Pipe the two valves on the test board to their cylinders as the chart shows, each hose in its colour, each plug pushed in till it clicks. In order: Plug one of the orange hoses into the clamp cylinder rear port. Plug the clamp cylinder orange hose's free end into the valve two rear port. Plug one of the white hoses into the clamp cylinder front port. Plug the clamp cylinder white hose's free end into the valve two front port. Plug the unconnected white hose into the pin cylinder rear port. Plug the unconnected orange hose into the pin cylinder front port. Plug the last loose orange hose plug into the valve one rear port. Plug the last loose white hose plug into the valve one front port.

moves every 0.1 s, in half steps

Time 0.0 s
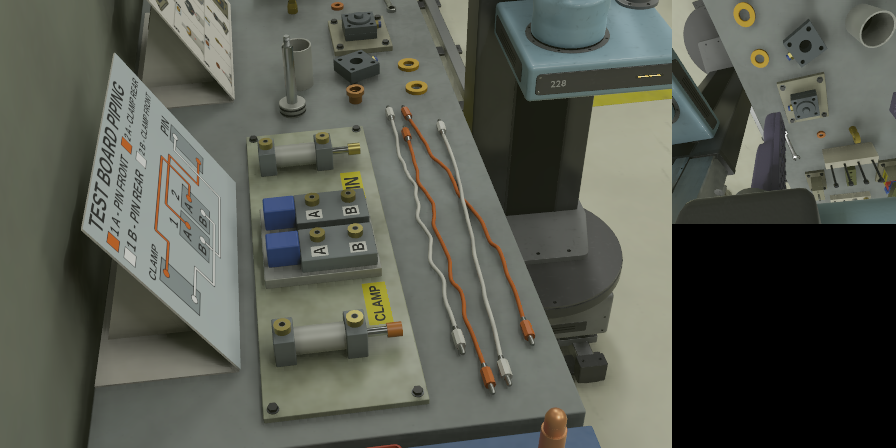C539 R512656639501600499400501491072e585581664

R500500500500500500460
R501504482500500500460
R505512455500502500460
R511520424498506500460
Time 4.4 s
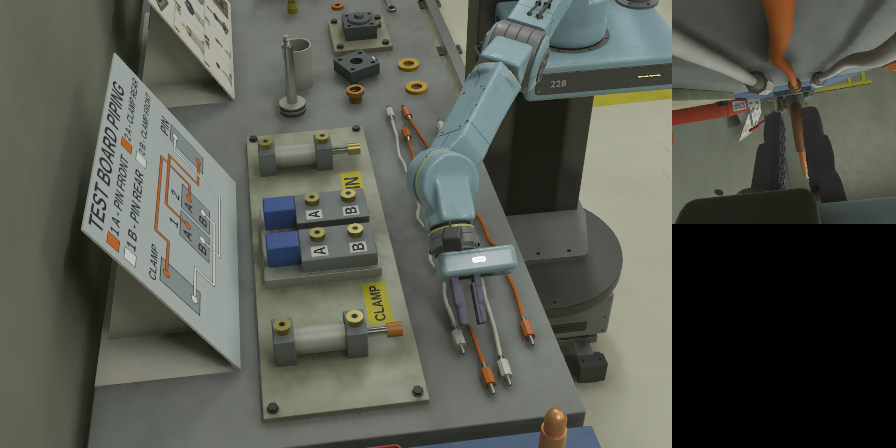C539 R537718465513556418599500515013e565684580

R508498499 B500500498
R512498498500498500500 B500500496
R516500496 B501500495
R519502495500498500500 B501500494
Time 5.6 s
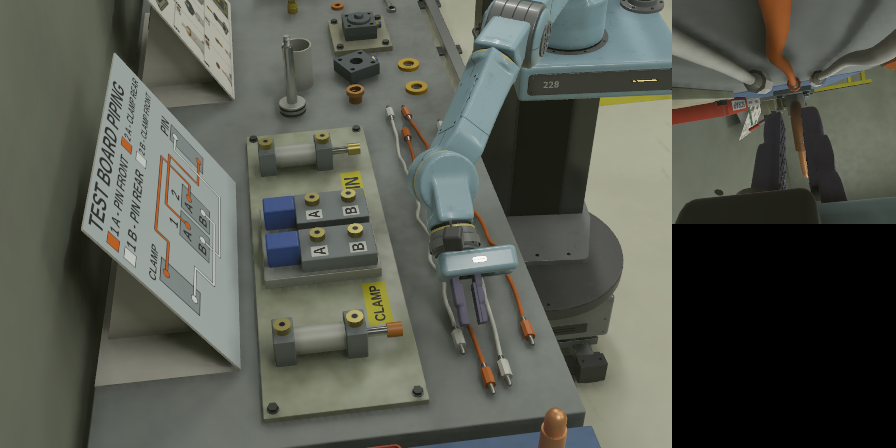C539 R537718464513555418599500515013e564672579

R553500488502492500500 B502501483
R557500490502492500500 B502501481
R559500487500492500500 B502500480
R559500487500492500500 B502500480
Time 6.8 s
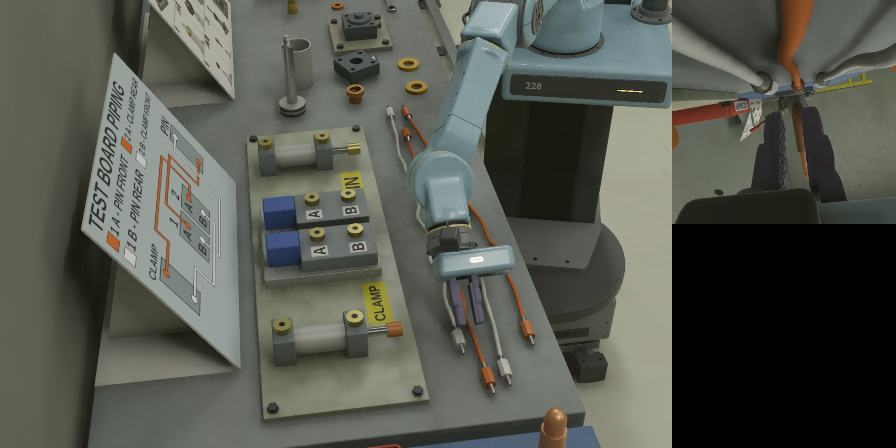C539 R536719465513556418599500515013e560663577

R577498485500490500500 B503501476
R574500483500490500500 B503501475
R570502484500490500500 B502501475
R573500485500490500500 B503501475
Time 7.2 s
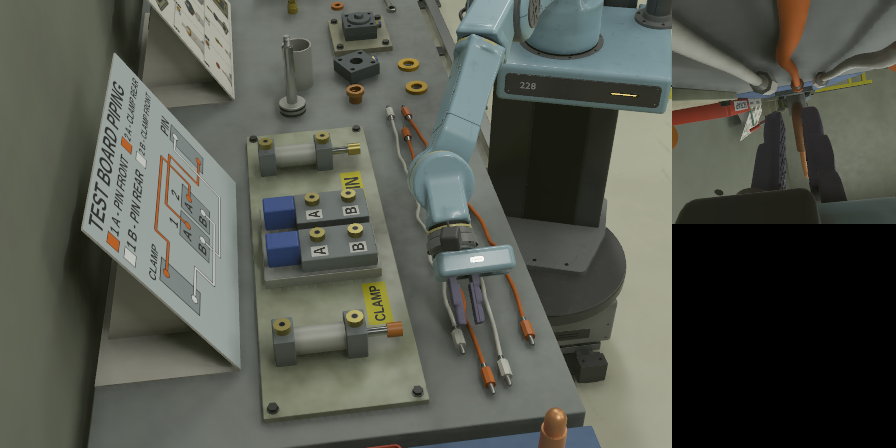C539 R536718465512556418599500515013e559661577

R570498484500490500500 B503501476
R572500483500490500500 B503501476
R571500486500492500500 B503501477
R567500486500492498500 B502502477
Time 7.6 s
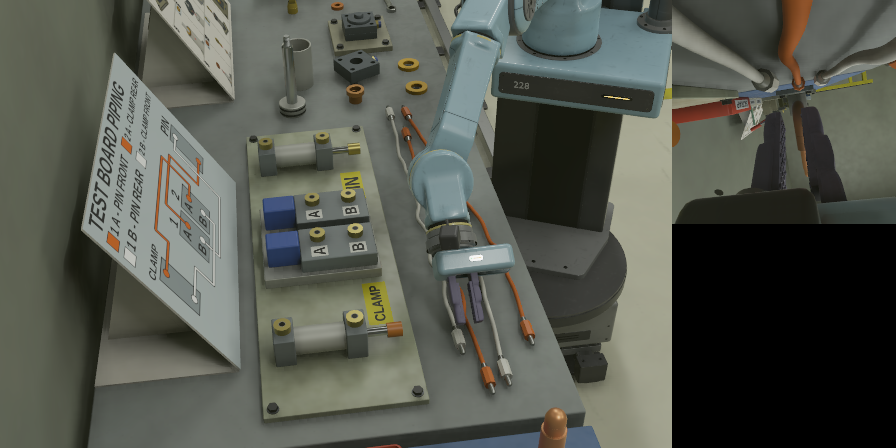C539 R536718465512556418599500515013e557658577

R566502484500490498500 B502502478
R564500484500490500500 B502500478
R560500483500492500500 B501500478
R562500481500492500500 B500501479
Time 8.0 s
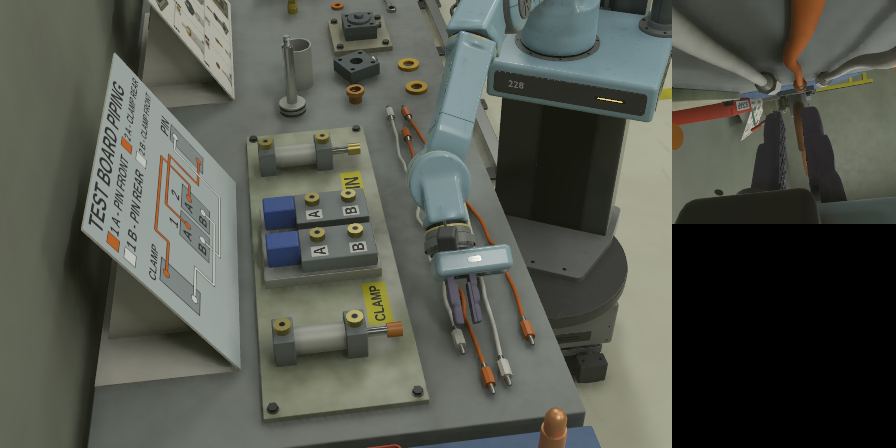C539 R536718465512555418599500515013e555657577

R560498481500492500500 B500500480
R554500482502492500500 B501499481
R552500484500494500500 B500500482
R550500484500494500500 B500501484
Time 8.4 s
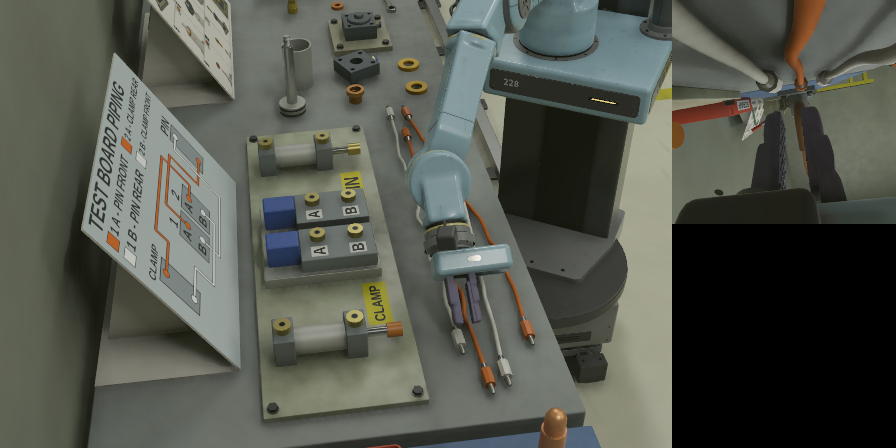C539 R536718465512556418599500514013e555657577

R548500485500494500500 B500500484
R540500486500494500500 B500500485
R539500488500494500500 B500500487
R537500489500494500500 B500500488
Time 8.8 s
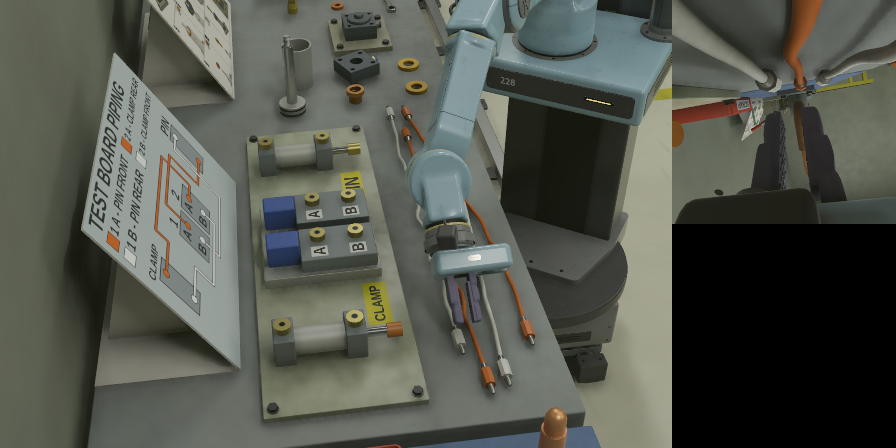C539 R535718465512556418599500515013e555657577

R531502489500496500500 B500500489
R529498490500496500500 B500500490
R525500490 B500500492
R521500493500498500500 B500500493
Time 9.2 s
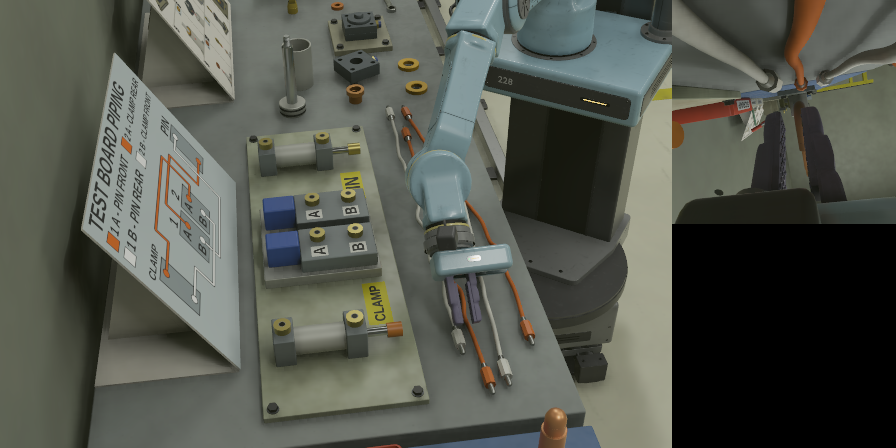C539 R535718465512556418599500514013e555658577

R514500496500498500500 B500500494
R512500496 B500500496
B500500498
R506500499
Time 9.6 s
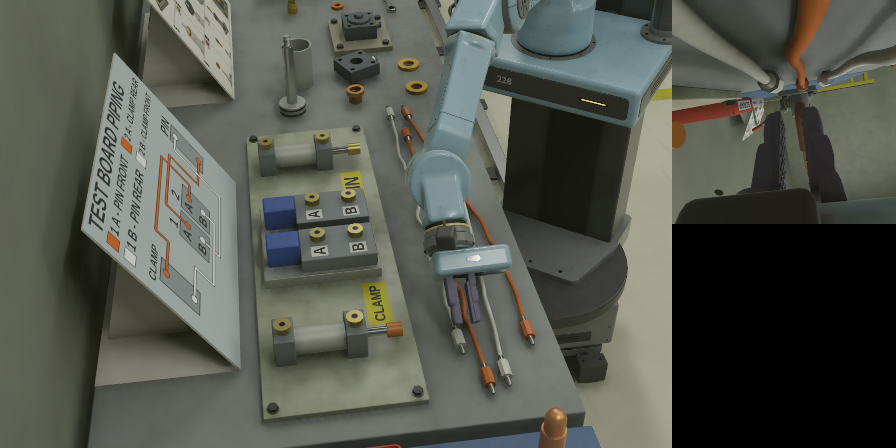C539 R535718465512556418599500514013e554658577

hold
hold
hold
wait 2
R500498500e502502502
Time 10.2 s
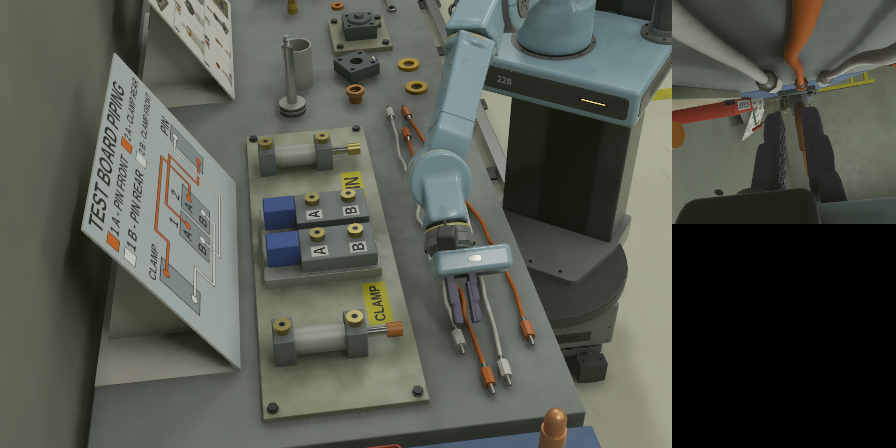C539 R535718465512556418599500514013e554657578

Re504506501
Re506508501
Re507510503
Re508512503
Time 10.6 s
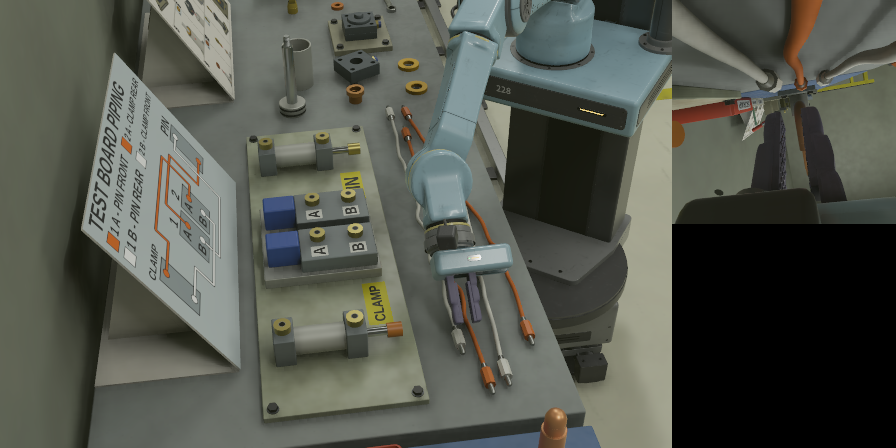C539 R535718465512556418599500514013e556659578

Re508514503
Re508516503
Re508518503
Re508516503
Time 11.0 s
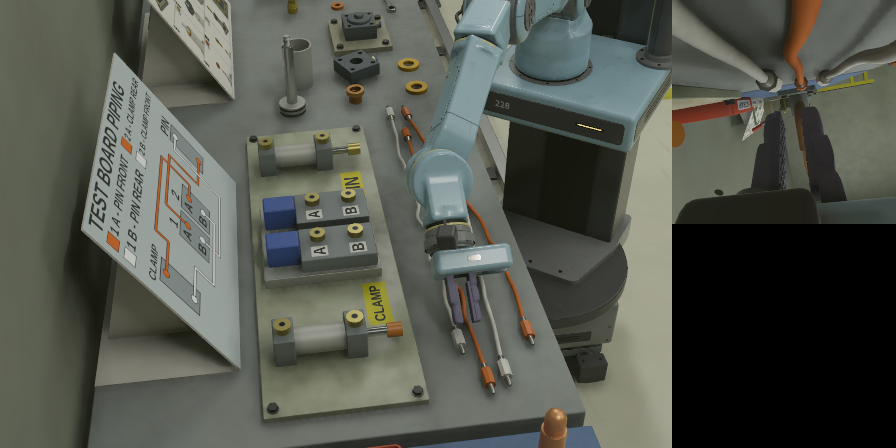C539 R535718465512556418599500514013e557663579

R500500500e506514501
Re504510501
R500502500
hold
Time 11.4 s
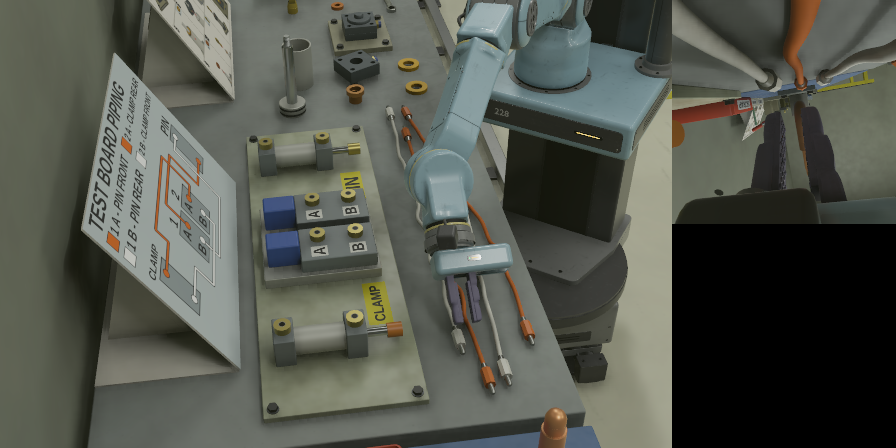C539 R535718465512556418599500514013e558665579

hold
R505502493
R512504486
R518508483
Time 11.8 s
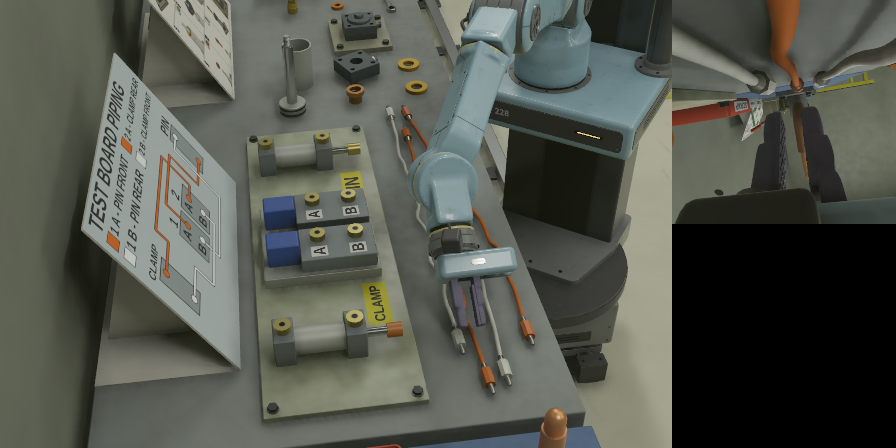C539 R537719463512556418599500514013e560666578

R518510483
R512514488
R505518493
R500520498
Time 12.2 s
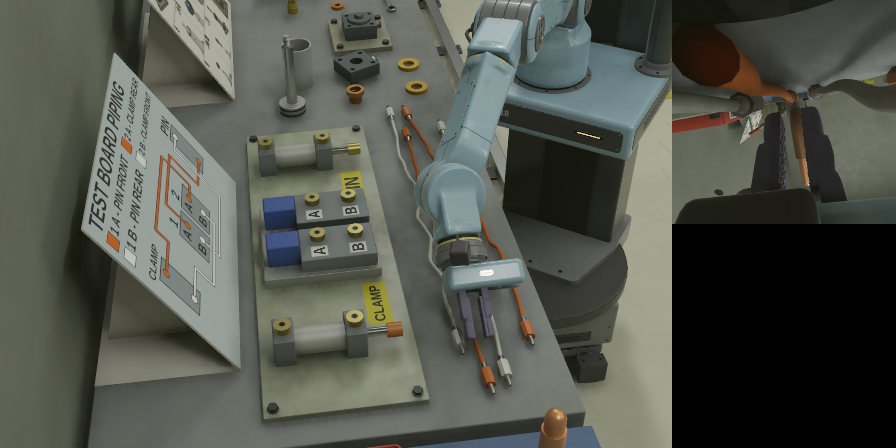C539 R539722461512556418599500514013e561670576

R502520500
R500516500
R498510500
R500506500
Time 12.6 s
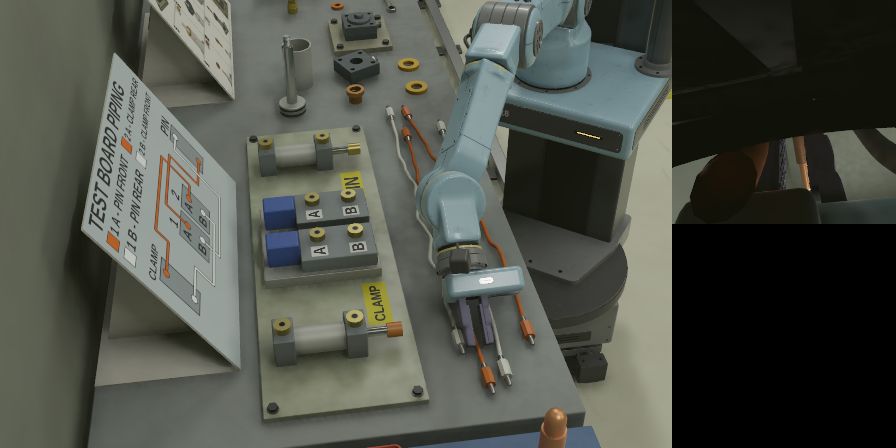C539 R539725461512556418599500514013e561672576

hold
hold
hold
R500500500500500500487
hold
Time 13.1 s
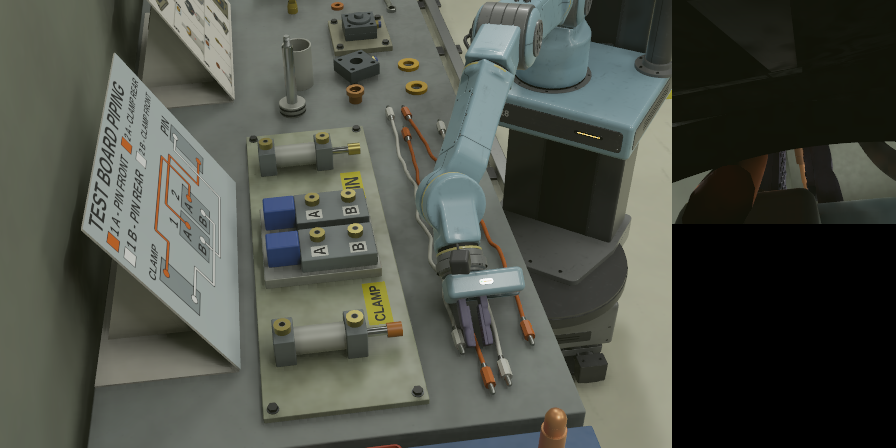C539 R539725461512556418599500514007e561672576

hold
hold
hold
hold
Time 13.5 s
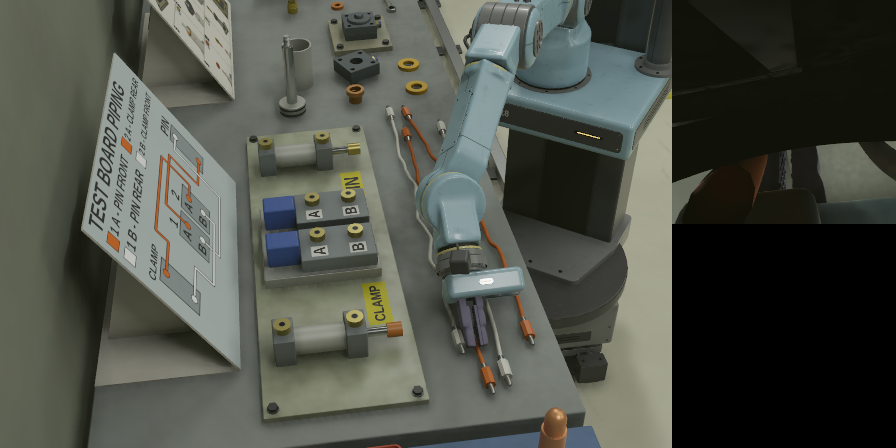C539 R539725461512556418599500514005e561672576

hold
hold
hold
hold
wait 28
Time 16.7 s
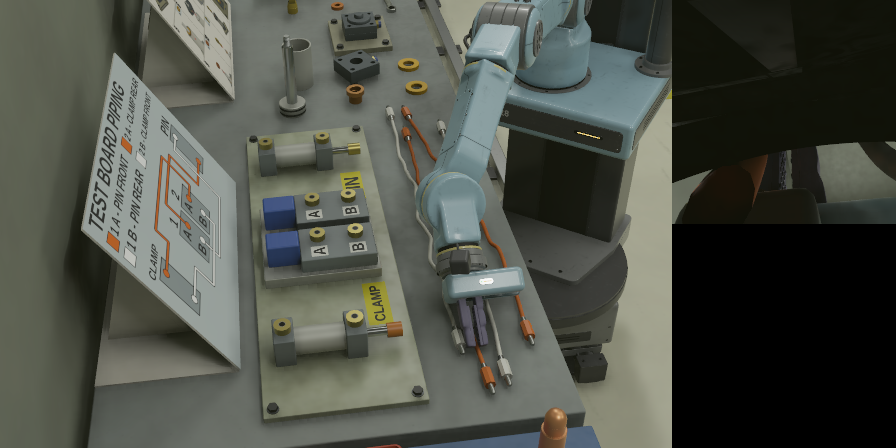C539 R539725461512556418599500514005e561672576

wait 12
R500494502
R500482502
R497466507
R493452509
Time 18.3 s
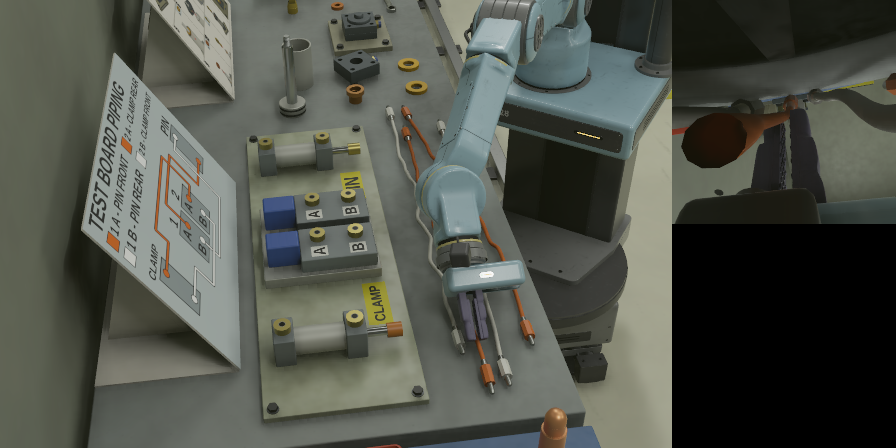C539 R539721462512556418599500514005e561669576

R479434519496504503500
R460422530493514505500
R443426537488514516500
R436446532487506532500
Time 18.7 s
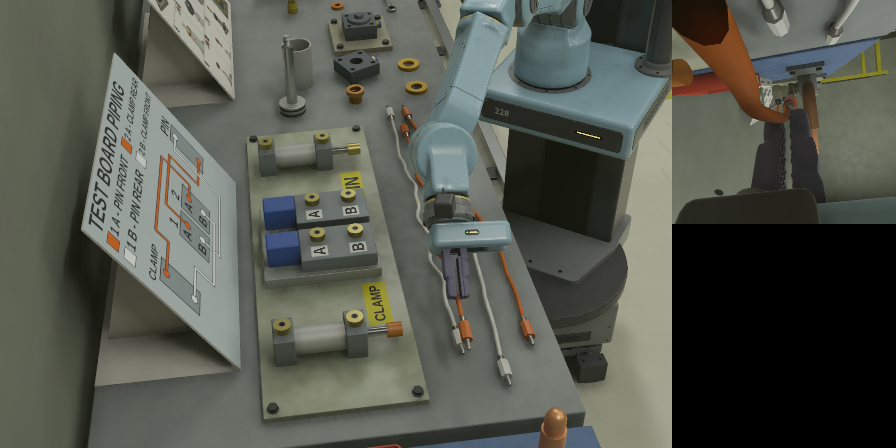C539 R531706468503552414600507507005e558655583

R431464528488500544500
R431472524493498548500
R431476524495498549500
R434478522497500551500
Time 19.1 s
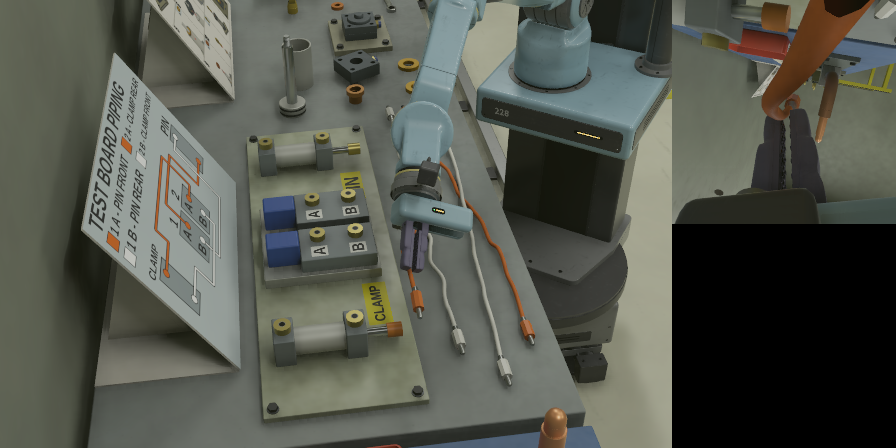C539 R516700473486544411591541506005e548651592

R438480519499500551500
R444482516501500548500
R446486516503502548500
R447488514505504550500
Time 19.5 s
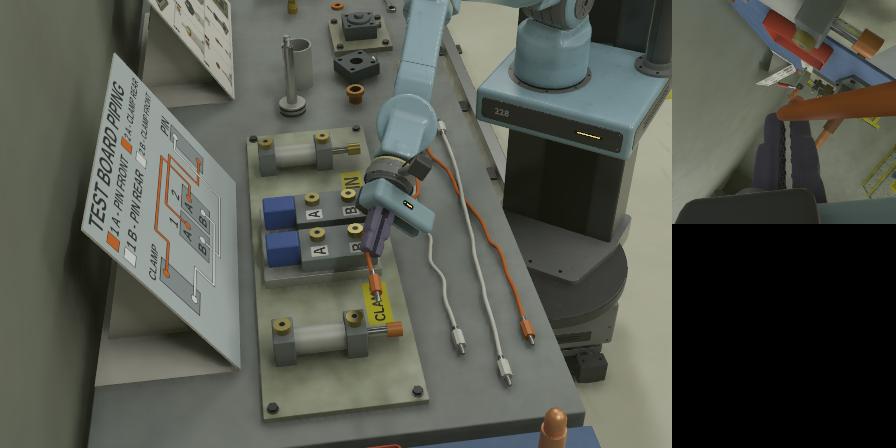C539 R503696477470537412569572507005e540653597

R455488509509504547500
R457486508513504549500
R458486506517502546500
R458488502521500545500
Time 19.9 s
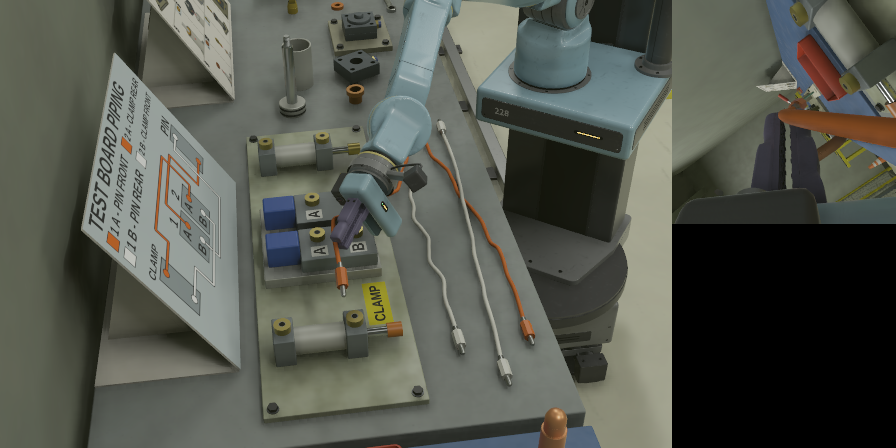C539 R493693479456531416540591513004e542653595

R457490498520498540500
R455494497517496530500
R459502496513496518500
R467506495505498509500
